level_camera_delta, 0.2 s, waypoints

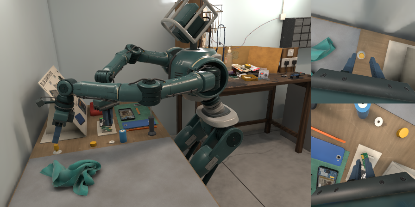R -232 433 994, 0 100 0, -64 0 -77, 13. L -403 417 827, -34 94 -9, -25 0 97, 40. Base. Camera 480, -1 33 94, 100 4 0

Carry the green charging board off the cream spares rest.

R500500500500500500500 L500500500 B500500500
